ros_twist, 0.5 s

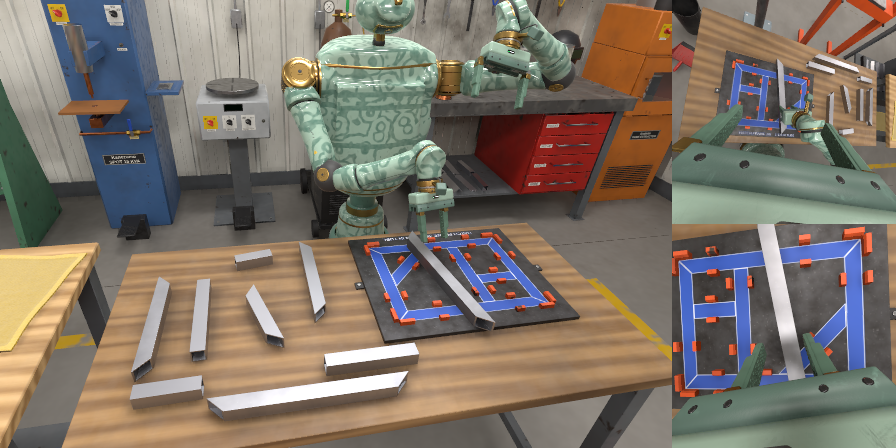R 481 73 110, 41 7 -91, 17 -99 0, 52. L 407 210 456, 51 -26 -82, -10 -97 24, 110. Base. Camera 1352 -378 739, -83 17 -54, 18 98 3

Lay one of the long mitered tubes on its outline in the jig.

right_twist: {linear: {x: 0.073, y: 0.004, z: -0.065}, angular: {x: 0.02, y: 0.00, z: -0.02}}
right_gripper: {position: 0.052}
left_twist: {linear: {x: 0.000, y: 0.000, z: 0.000}, angular: {x: 0.00, y: 0.00, z: 0.00}}
left_gripper: {position: 0.110}
cmd_vel: {linear: {x: 0.000, y: 0.000}, angular: {z: 0.000}}
